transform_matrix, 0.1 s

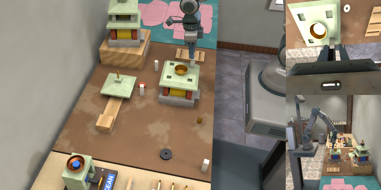R 417 -56 206, -15 -1 -99, 5 -100 0, 32. Base. Camera 383 860 873, 18 -67 -72, -96 -26 0
matrix: 0.987 0.050 -0.151 0.417 0.049 -0.999 -0.008 -0.056 -0.151 0.000 -0.989 0.206; gripper: 0.032
base: 0.000 0.000 0.000

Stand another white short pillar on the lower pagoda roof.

matrix: 0.986 0.111 -0.126 0.441 0.110 -0.994 -0.013 -0.068 -0.126 -0.001 -0.992 0.208; gripper: 0.040
